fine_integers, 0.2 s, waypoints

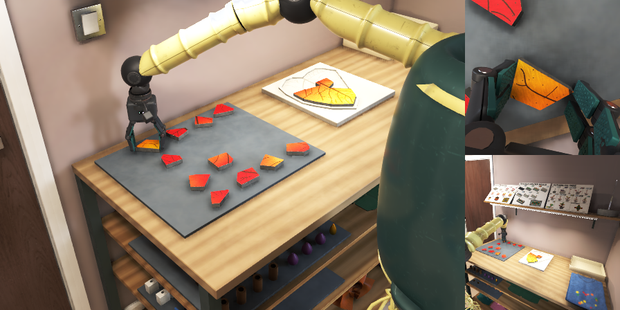R 907 153 31, 0 0 -100, 64 77 0, 75. Base. Camera -217 861 855, 60 -57 -56, -70 -71 -3
90745,15324,3140,10673,29495,0,7473,0,0,0

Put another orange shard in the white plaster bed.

90745,15331,3131,10674,29485,8,6300,-3,0,-3
